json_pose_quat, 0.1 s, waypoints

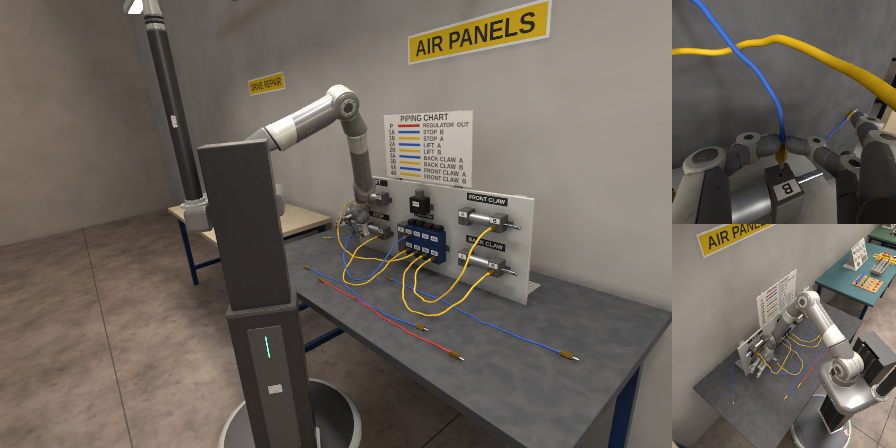R 409 -393 110, 39 16 -91, 76 50 42, 5, tips 0 -17 159, 30 96 176, 0 11 161, -30 94 176. Base. Camera -1201 -196 701, 95 -7 -31, -10 -99 -10
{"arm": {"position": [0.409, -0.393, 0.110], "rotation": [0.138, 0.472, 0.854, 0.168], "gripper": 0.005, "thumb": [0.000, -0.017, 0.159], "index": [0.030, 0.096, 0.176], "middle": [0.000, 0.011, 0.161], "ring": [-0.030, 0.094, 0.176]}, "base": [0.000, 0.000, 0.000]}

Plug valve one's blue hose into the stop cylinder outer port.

{"arm": {"position": [0.411, -0.395, 0.110], "gripper": 0.000, "thumb": [0.000, 0.002, 0.146], "middle": [0.000, -0.017, 0.140], "ring": [-0.030, 0.095, 0.176]}, "base": [0.001, 0.000, 0.000]}
